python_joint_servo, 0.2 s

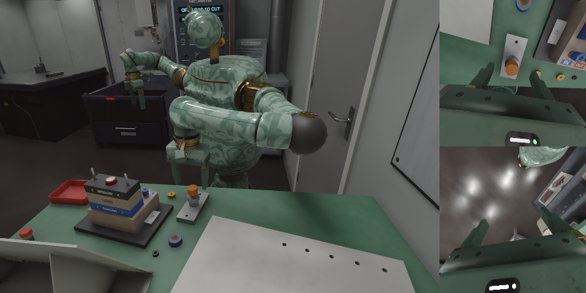R joints 37 102 -7 139 152 -117 85, 294 -362 186, 0 0 -100, 0 100 0, 110. L joints 100 67 -85 129 -124 114 59, 387 275 105, 0 -1 -100, 57 -82 1, 76. Torso joints 290. Base. Camera 659 780 497, -54 -72 -44, -79 61 -2
right.servo_j([0.643, 1.780, -0.129, 2.417, 2.651, -2.046, 1.486])
right.gripper.move(0.110)
left.servo_j([1.744, 1.169, -1.491, 2.253, -2.169, 1.995, 1.036])
left.gripper.move(0.076)
torso.move(0.290)
base.move(0.000, 0.000, 0.000)

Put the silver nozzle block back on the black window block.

right.servo_j([0.641, 1.780, -0.126, 2.417, 2.651, -2.046, 1.486])
left.servo_j([1.701, 1.165, -1.507, 2.254, -2.193, 1.960, 1.057])
